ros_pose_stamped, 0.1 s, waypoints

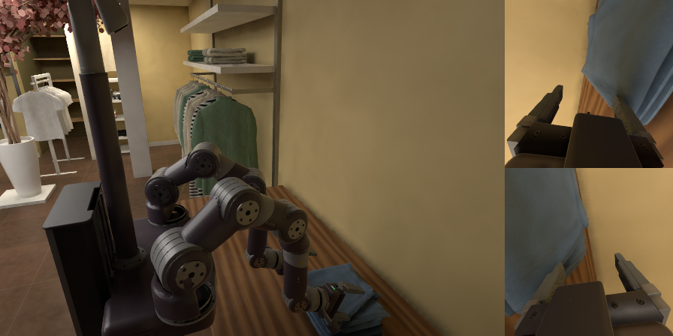R 572 -132 131, 91 -2 -40, 40 -1 91, 94. L 534 83 129, 91 -3 -41, -41 1 -91, 94. Base. Camera 30 -707 877, 32 88 -36, 94 -34 -1
right_pose: {position: {x: 0.5724, y: -0.1320, z: 0.1308}, orientation: {x: 0.602, y: 0.584, z: 0.381, w: 0.390}}
right_gripper: {position: 0.0940}
left_pose: {position: {x: 0.5338, y: 0.0834, z: 0.1291}, orientation: {x: -0.586, y: 0.600, z: -0.392, w: 0.378}}
left_gripper: {position: 0.0940}
base: {forward: 0.0000, left: 0.0000, turn_left: 0.000}

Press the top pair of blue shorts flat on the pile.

right_pose: {position: {x: 0.5764, y: -0.1337, z: 0.1353}, orientation: {x: 0.604, y: 0.579, z: 0.382, w: 0.393}}
left_pose: {position: {x: 0.5319, y: 0.0789, z: 0.1332}, orientation: {x: -0.586, y: 0.599, z: -0.392, w: 0.379}}
base: {forward: 0.0003, left: -0.0005, turn_left: 0.000}
